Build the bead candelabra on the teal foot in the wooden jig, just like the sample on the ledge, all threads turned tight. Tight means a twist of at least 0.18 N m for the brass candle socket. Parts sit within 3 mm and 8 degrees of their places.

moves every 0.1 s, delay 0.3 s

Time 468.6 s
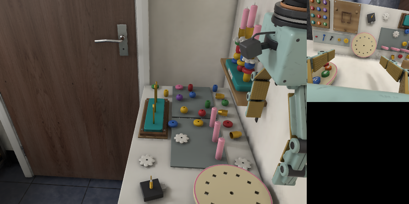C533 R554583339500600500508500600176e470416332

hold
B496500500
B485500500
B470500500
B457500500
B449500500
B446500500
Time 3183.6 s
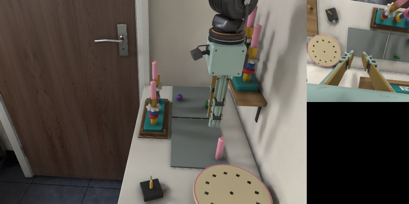C533 R548612397499600501509499600036e461453368

R501504499
R500501500
hold
hold
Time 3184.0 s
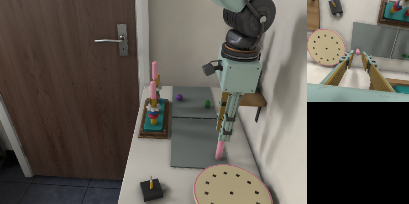C533 R552617392499600501508499600036e465457365

R500514501
R500528501
R501530500
R500519500
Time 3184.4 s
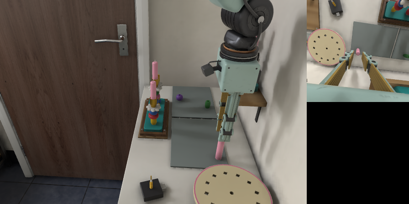C533 R552619392500600501508499600036e465458366

R500508500
hold
hold
R500499500500499500478
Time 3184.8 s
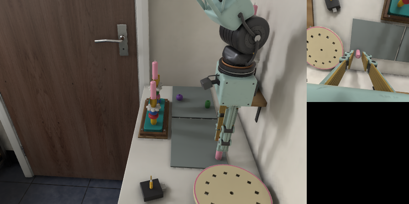C533 R552628392500600500508500600036e469464367

hold
hold
hold
hold
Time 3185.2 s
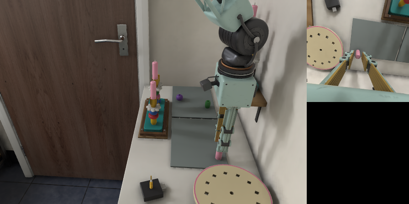C533 R552628392500600500507500600019e469464367

hold
R500500500500500500493
R500500500500500500504
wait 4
R496487505
R492475512
R486468521
R482471529499498500500
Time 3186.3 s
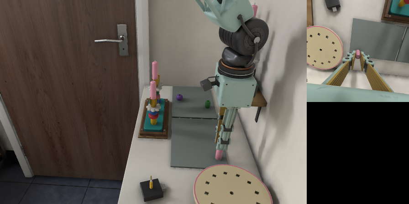C533 R552628393500600500507500600019e468462367

R478471535
R475469539500498501500
R475469539500498502500
R476469539500498502500
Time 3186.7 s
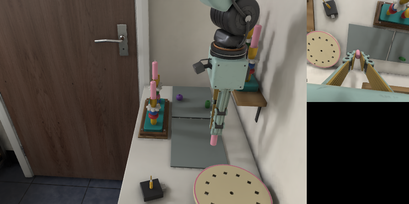C533 R544613405502600500506500600019e459452373

R476470539501498502500
R476470539501498501500
R476470538501498501500
R476471538500498501500
